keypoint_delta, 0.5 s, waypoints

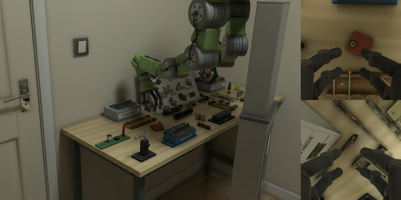R 381 523 1926, 0 100 0, 100 0 -1, 29, tips 18 -22 146, 18 23 147, -18 22 147, -18 -22 147. L 38 566 1516, 32 90 -30, -69 0 -73, 28, tips 18 22 146, 18 -22 147, -18 -22 146, -18 22 146. Base. Camera 658, 1 33 95, 100 -3 0

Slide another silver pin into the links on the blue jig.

R501499499t500500500i500500500m500500500r500500500 L496514508491504503492505503t500500500i500500500m500500500r500500500 B500500500
